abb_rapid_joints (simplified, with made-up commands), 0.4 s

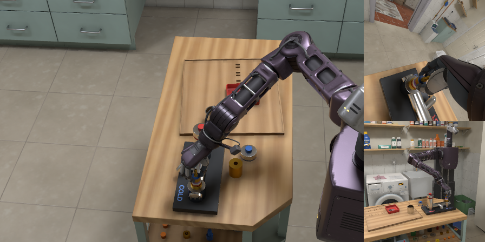R joints 87 57 -115 111 61 -30 25, 472 -150 108, 0 0 -100, 72 70 0, 17, tips 12 23 104, 20 52 105, 5 53 105, -8 35 48, -18 34 44. Torso joints 762. Base. Camera 118 745 1319, 27 -64 -72, -94 -34 -6
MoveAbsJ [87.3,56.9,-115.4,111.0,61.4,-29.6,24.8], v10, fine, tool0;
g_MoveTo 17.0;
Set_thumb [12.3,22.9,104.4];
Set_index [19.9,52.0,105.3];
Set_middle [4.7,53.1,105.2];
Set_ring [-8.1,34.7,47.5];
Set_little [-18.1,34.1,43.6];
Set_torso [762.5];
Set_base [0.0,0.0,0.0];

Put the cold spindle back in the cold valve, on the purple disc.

MoveAbsJ [87.3,56.9,-115.3,111.1,61.4,-29.6,24.9], v10, fine, tool0;
g_MoveTo 41.8;
Set_thumb [12.2,7.0,104.1];
Set_index [19.9,69.9,105.3];
Set_middle [4.7,70.4,104.9];
Set_ring [-8.1,33.7,50.0];
Set_little [-18.1,34.1,45.6];
Set_base [0.0,-0.1,0.0];
